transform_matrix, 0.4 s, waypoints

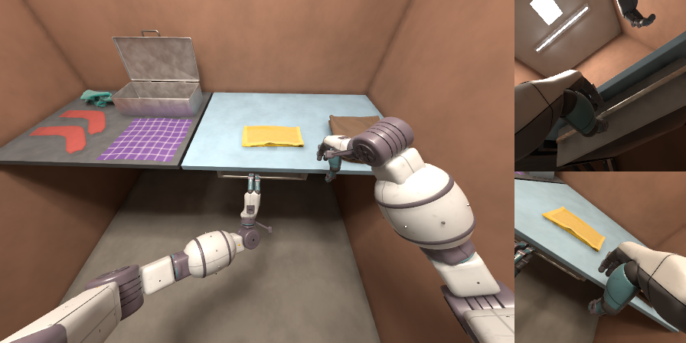R 641 -220 952, 6 0 -100, 100 6 6, 75, tips 21 10 153, 30 106 155, 6 106 154. L 709 38 765, 100 1 -3, -3 0 -100, 31, tips 21 -33 153, 30 -84 154, 6 -84 155. Base. Head 3 49. Camera 208 4 1406, 66 3 -75, 5 -100 0
right matrix: -0.057 0.997 0.058 0.641 0.998 0.057 0.001 -0.220 -0.002 0.058 -0.998 0.952; gripper: 0.075; thumb: 0.021 0.010 0.153; index: 0.030 0.106 0.155; middle: 0.006 0.106 0.154
left matrix: 0.008 -0.030 1.000 0.709 -1.000 0.003 0.008 0.038 -0.003 -1.000 -0.030 0.765; gripper: 0.031; thumb: 0.021 -0.033 0.153; index: 0.030 -0.084 0.154; middle: 0.006 -0.084 0.155
base: 0.000 0.000 0.000
head: 0.048 0.851

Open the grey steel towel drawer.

right matrix: -0.057 0.997 0.058 0.640 0.998 0.057 0.001 -0.220 -0.002 0.058 -0.998 0.952
left matrix: 0.008 -0.030 1.000 0.727 -1.000 0.003 0.008 0.039 -0.003 -1.000 -0.030 0.765; gripper: 0.030
